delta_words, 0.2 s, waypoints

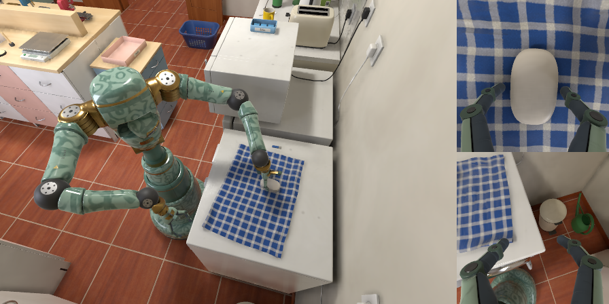R -177 796 227, 56 77 -31, -49 0 -87, 51, tips 0 -31 96, 0 31 97. L 150 903 446, 31 94 -13, -37 -1 -93, 58, tips 0 35 96, 0 -34 97. Camera 1784, -3 83 56, 100 3 0

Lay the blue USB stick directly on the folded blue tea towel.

R right 0 open 1t500500500i500501500 L up 5 open 1i500499500
